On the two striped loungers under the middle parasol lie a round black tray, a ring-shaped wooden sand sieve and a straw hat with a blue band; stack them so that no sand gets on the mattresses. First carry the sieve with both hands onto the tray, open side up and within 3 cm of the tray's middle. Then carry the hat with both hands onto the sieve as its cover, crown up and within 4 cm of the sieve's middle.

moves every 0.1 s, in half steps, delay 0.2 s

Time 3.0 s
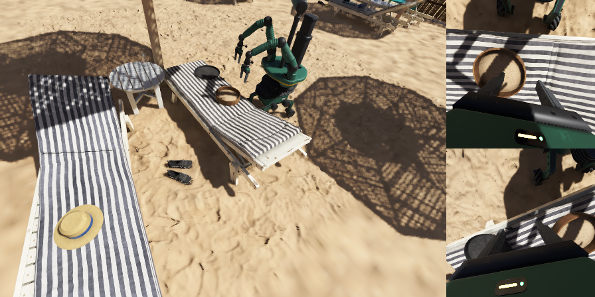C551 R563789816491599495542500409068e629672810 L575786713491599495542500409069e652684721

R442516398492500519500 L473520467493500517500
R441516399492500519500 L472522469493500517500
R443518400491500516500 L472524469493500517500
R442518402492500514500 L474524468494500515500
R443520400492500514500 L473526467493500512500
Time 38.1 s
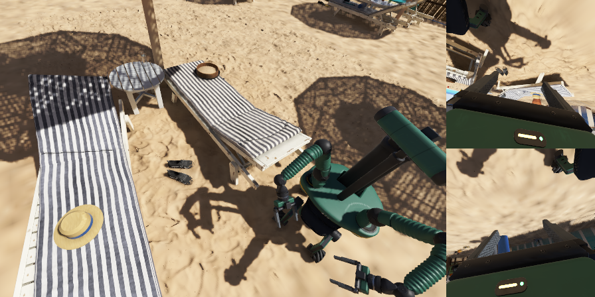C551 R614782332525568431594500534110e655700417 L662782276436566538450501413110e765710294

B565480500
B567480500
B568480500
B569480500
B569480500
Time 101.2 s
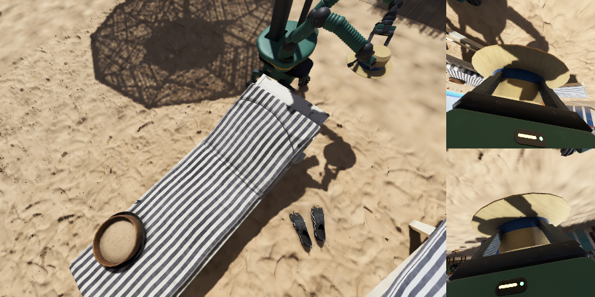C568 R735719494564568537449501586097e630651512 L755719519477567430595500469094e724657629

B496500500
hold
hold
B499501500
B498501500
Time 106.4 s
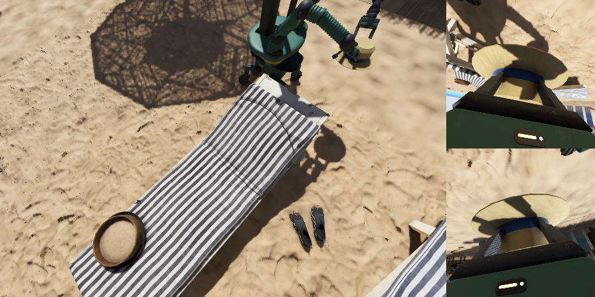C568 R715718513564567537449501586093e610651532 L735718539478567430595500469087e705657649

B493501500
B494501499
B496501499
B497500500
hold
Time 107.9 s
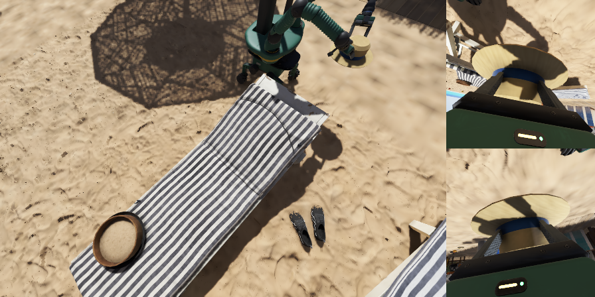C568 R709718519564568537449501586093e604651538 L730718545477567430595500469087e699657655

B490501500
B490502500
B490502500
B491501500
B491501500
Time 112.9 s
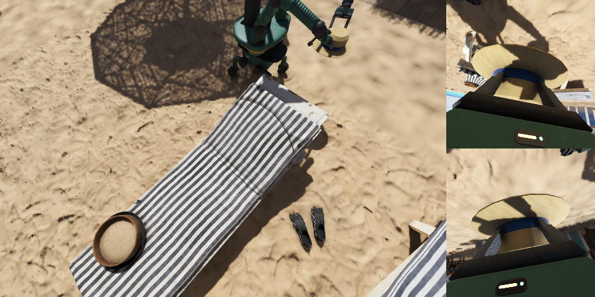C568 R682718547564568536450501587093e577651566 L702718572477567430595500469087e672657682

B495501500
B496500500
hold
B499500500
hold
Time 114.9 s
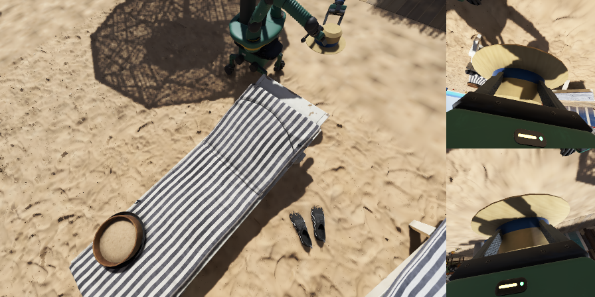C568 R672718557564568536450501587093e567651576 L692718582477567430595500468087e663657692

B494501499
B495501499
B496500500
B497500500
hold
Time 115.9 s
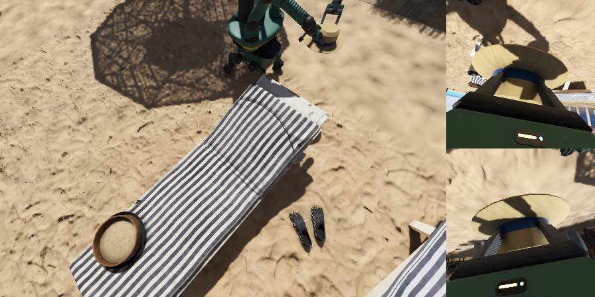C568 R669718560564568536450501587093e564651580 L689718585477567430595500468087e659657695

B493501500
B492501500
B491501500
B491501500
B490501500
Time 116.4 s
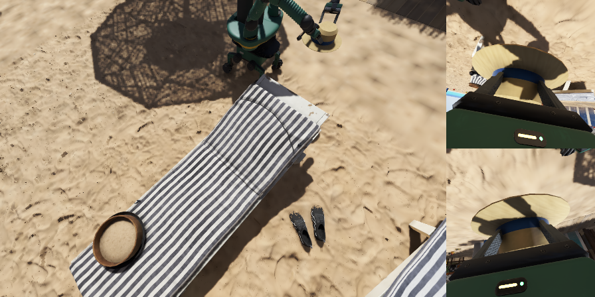C568 R666718563564568536450501587093e561651583 L686718588477567430595500468087e657657698

B490501500
B490502499
B490502499
B491501500
B492501500
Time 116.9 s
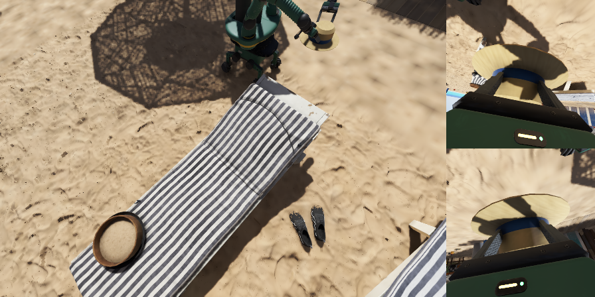C568 R662718567564568536451501587093e557651587 L682718592477567430595500468087e653657702

B492501500
B493501500
B495501500
B496500500
hold
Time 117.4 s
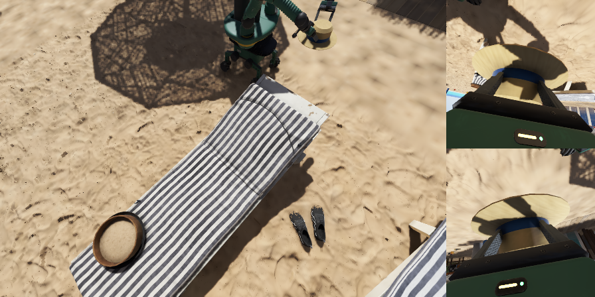C568 R659718570564568536451501587093e554651590 L680718595477567430595500468087e650657705

L485496490 B499500500
B499501500
B498501500
B497500500
B496500500
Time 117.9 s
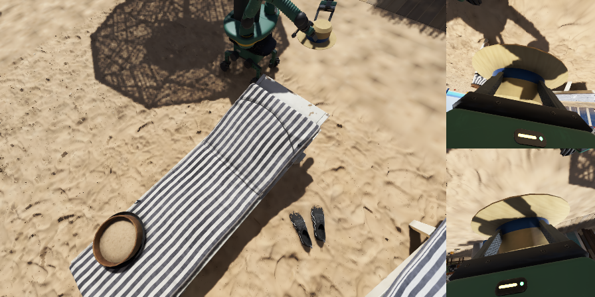C568 R658718571564568536451501587093e554651591 L679718596477567430595500468087e650657706

B494501500
B493501499
B492501499
B491501500
B490501500
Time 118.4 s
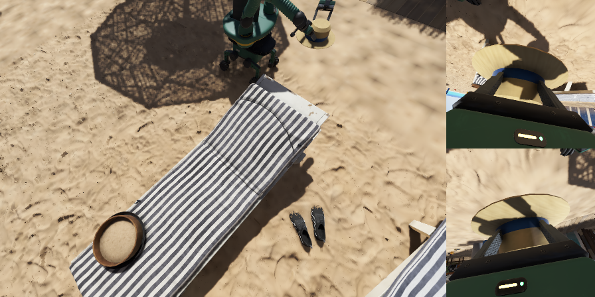C568 R656718573564568536451501587093e551651593 L677718598476567430595500468087e647657708

B490501500
B490502500
B490502500
B491501500
B491501500
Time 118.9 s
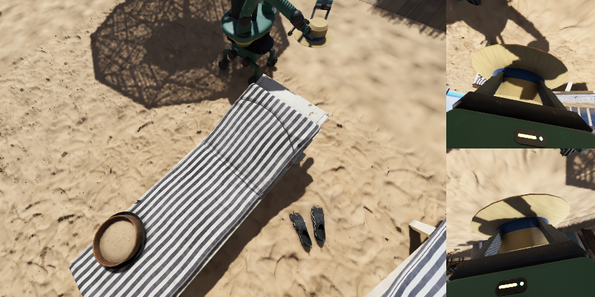C568 R652718577564568536451501587093e547651597 L673718602477567430595500468087e643657712

B491501499
B492501499
B494501500
B495501500
B496501500
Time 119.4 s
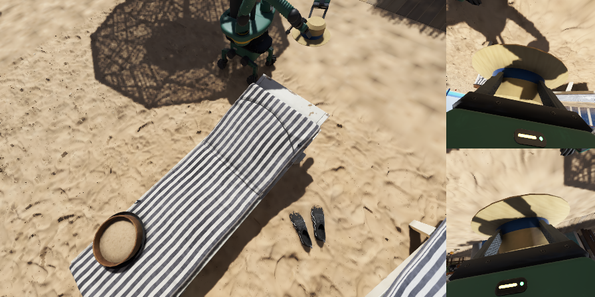C568 R649718580564568536451501587093e544651600 L669718605476567430595500468087e640657715

B497500500
hold
hold
B498500500
B497501500
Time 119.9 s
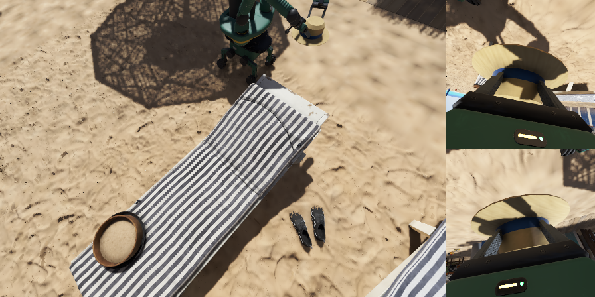C568 R648718581564568536451501587093e543651601 L669718606476567430595500468087e639657716

B496501500
B494501500
B493501500
B492501500
B491501500
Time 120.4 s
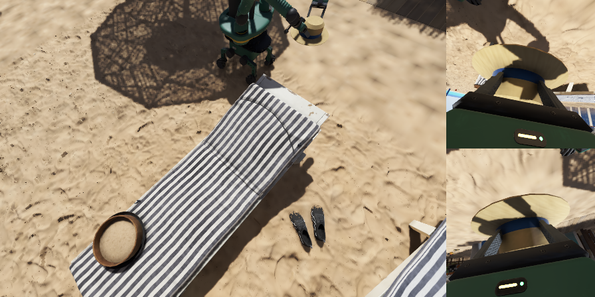C568 R646718583564568536451501587093e541651603 L667718608476567430595500468087e638657718

B490501499
B490501499
B490501500
B490502500
B491502500
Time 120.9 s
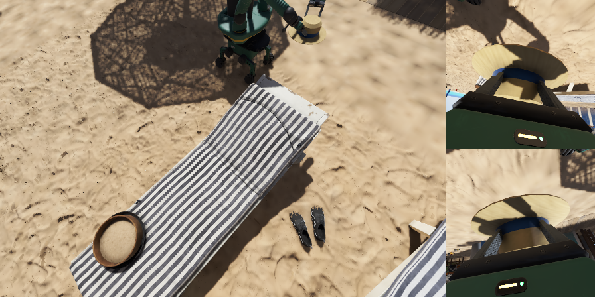C568 R642718587564568536451501587093e538651607 L663718612476567430595500468087e634657722

B491501500
B491501500
B492501500
B493501500
B495501500
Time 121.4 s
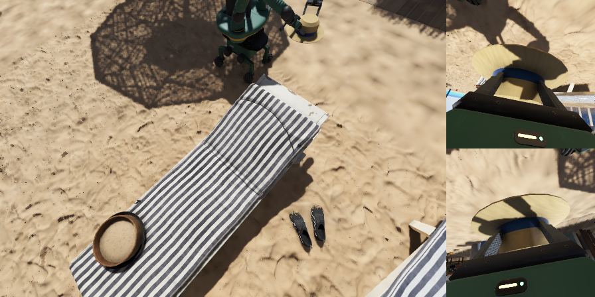C568 R639718590564568535451501587093e534651611 L659718616476567430595500468087e631657726

B496501499
B497500499
hold
B499500500
B497501500
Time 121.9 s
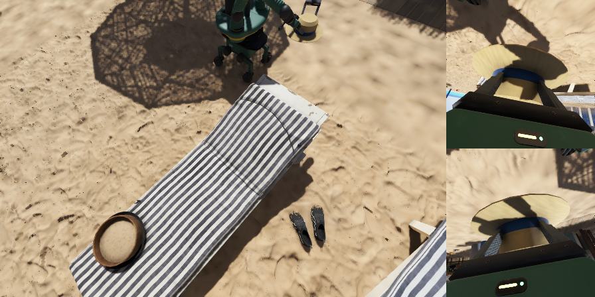C568 R637718592565568535451501587093e533651612 L658718617476567430595500468087e629657727

B494501500
B490501500
B488501500
B486502500
B485502500
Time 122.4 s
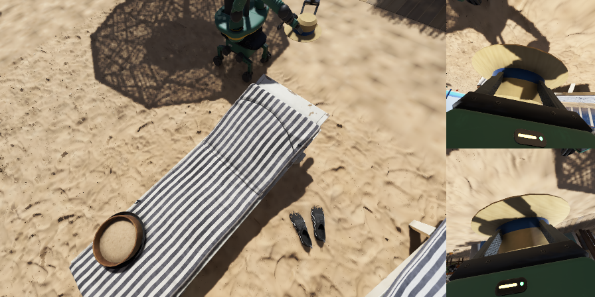C568 R634718595565568535451501587093e530651615 L655718620476567430595500468087e626657730

B485502500
B486502499
B487502499
B488502500
B491501500
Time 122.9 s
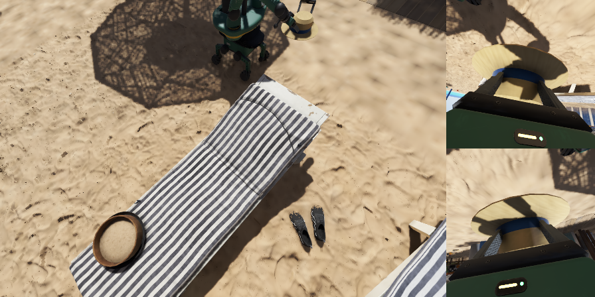C568 R629718600565568535451501587093e524651621 L650718626476567430595500467087e621657736

B494501500
hold
hold
hold
hold
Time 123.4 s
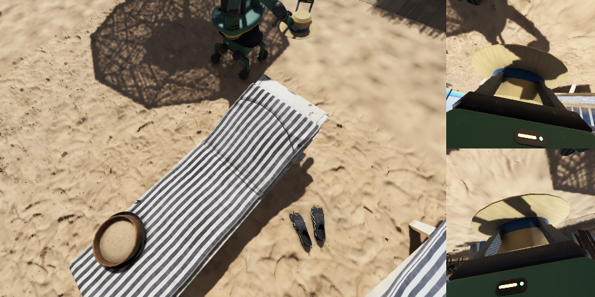C568 R627718603565568535451501587093e522651624 L648718628476567430595500467087e619657738

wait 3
R508496519504496498510 L485496490
R509496520504496498507 L485494490
R509494520
R508494519501494498503 L486494491
R509494520 L486494491
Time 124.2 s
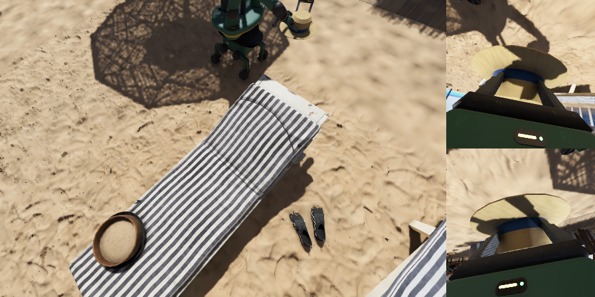C568 R627718603565567535452500588102e522651624 L648718628477567430595500468085e619657738

L486494491500506500505
R506494521
L485494490499506502505
L483494489
R504496517 L483494489497508500504
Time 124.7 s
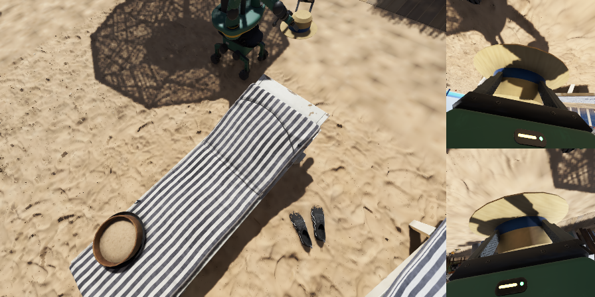C568 R628717603566567535453501588106e522650624 L648717627477568430595500469096e618656738

R504494517 L483494489
L483494489499508502504
R505494519
L483494489
R505494519
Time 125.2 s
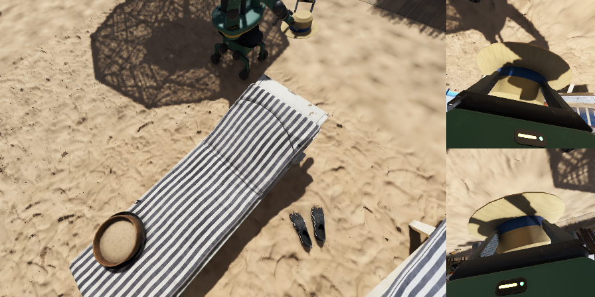C568 R628717603566567534453501588106e522650624 L648717627478568430595500470106e618656737

R505494519503490500497 L484494492497508500497
L484494492
R506496521501490498497
hold
hold
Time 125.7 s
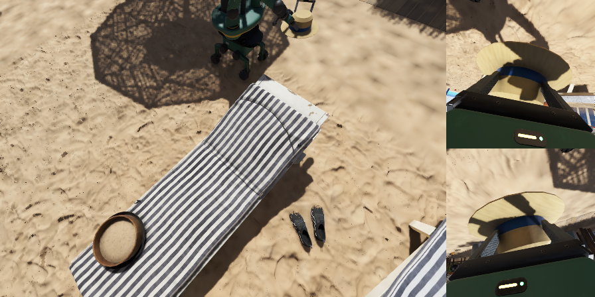C568 R628716603565567534453500588104e522650624 L647716627478568430595500469107e618656737

hold
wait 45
R506496521 L485494490
hold
R506496521
hold
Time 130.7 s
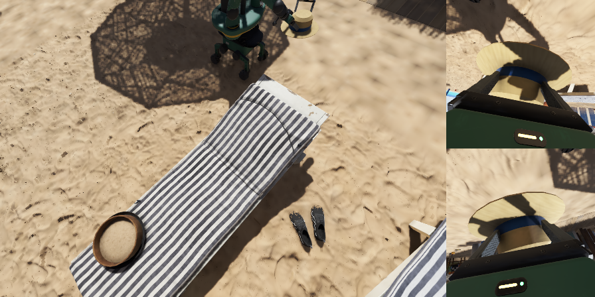C568 R628716603565567534453501588103e522650624 L648716627477568430595500469105e618656737

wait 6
R506496521501492498497 B500499500
B500497500
L482496490 B499496500
R505498519 B499495500
B499493500
B499492500
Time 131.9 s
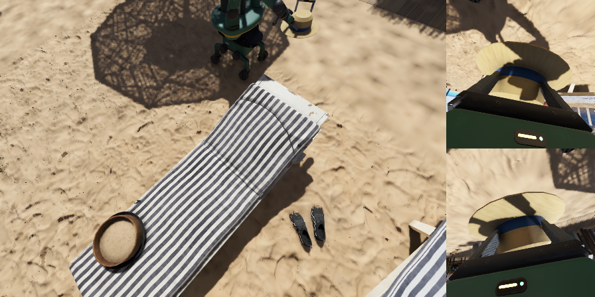C568 R627716602565568534453501588103e521650624 L647716626477568430595500469105e617656736

B499491500
B499491500
B499490500
B499490500
B499490500
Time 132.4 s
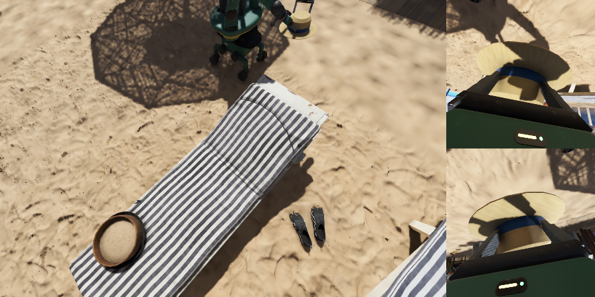C568 R623716599565568534453501588103e517650620 L643716623477568430595500469105e613656733

B499491500
B500491500
B500492500
B499493500
B499494500
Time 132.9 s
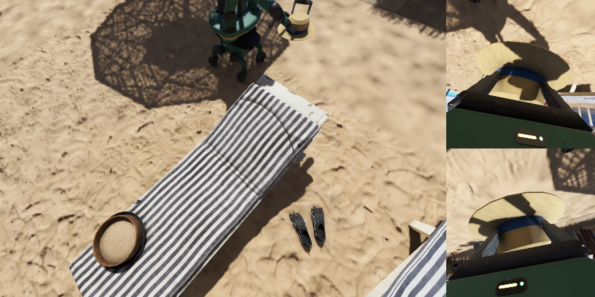C568 R620716595565568534453501588103e514650617 L639716619477568430595500469105e610656729

B499496500
L485496490 B500497500
hold
hold
B500498500
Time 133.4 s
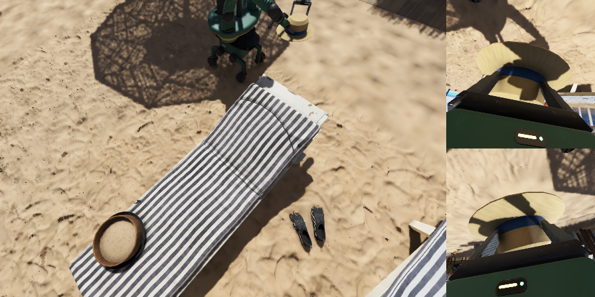C568 R618716593565568534453501588103e512650615 L638716617477568430595500469105e608656727

B499496500
B499495500
B499494499
B499493500
B499492500
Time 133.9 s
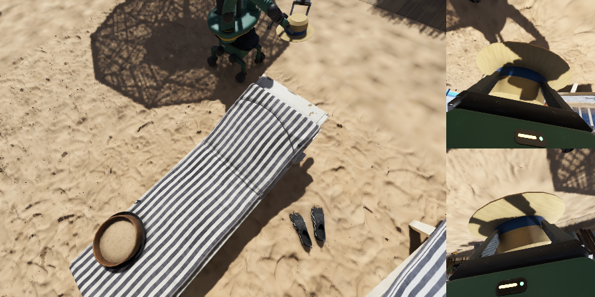C568 R617716592565568534453501588103e511650614 L636716616477568430595500469105e606656726

B500491500
B499490500
B499490500
B499490500
B499490500
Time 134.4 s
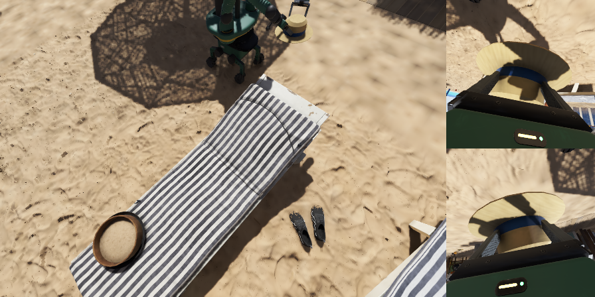C568 R613716588565568534453501588103e507650610 L633716612477568430595500469105e603656722

B499491500
B499492500
B499493500
B500494500
B500496500
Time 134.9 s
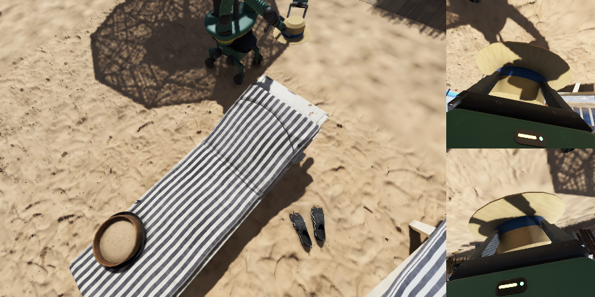C568 R609716585565568534453501588103e504650607 L629716609477568430595500469105e599656719

B500497500
hold
hold
B499498500
B499496500
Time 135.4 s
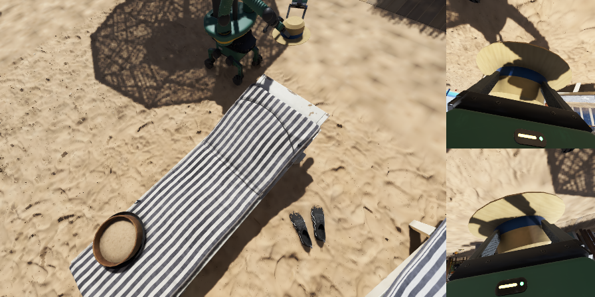C568 R608716583565567534453501588103e503650606 L628716607477568430595500469105e598656718

B500495500
B500494500
B499493500
B499491500
B499490499
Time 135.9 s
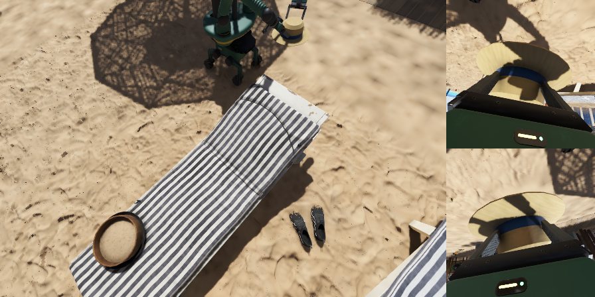C568 R607716582565568534453501588103e501650604 L626716606477568430595500469105e596656716

B499490500
B499491500
B499491500
B499491500
B499491500
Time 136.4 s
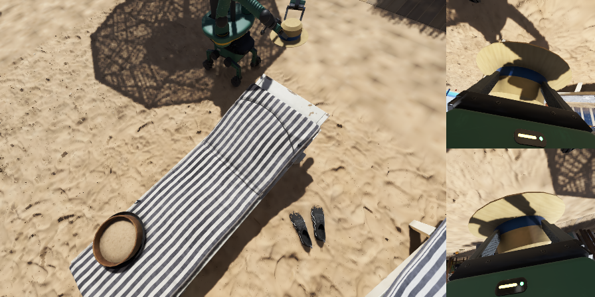C568 R602716578565568534453501588103e497650600 L622716602477568430595500469105e592656712

B499491500
B499493500
B499494500
B500496500
B500497500
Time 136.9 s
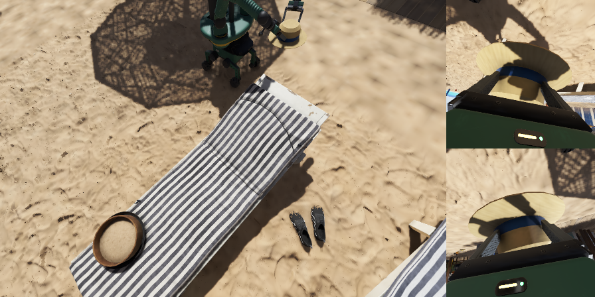C568 R599716575566567534453501588103e493650597 L619716599477568430595500469105e589656709

hold
hold
B500498500
B500496500
B499495500
